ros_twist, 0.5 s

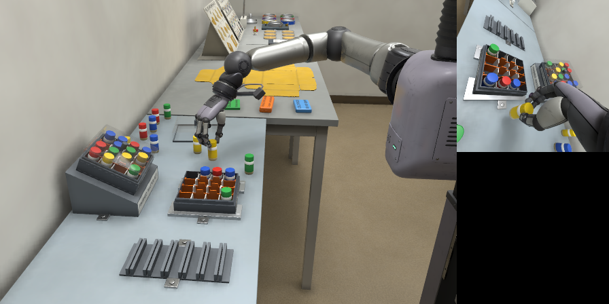R 500 -211 96, -1 0 -100, 71 70 0, 17, tips 13 24 104, 20 54 105, 5 54 105, -9 34 50. Base. Camera 367 752 533, 9 -90 -43, -100 -9 0

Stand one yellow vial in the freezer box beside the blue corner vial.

twist: {linear: {x: -0.084, y: 0.174, z: 0.027}, angular: {x: 0.00, y: 0.00, z: 0.00}}
gripper: {position: 0.001}
thumb: {thumb_x: 0.000, thumb_y: 0.008, thumb_z: -0.004}
index: {index_x: 0.000, index_y: -0.003, index_z: -0.001}
middle: {middle_x: -0.001, middle_y: -0.004, middle_z: -0.003}
ring: {ring_x: 0.000, ring_y: 0.003, ring_z: -0.005}
cmd_vel: {linear: {x: 0.000, y: 0.000}, angular: {z: 0.000}}
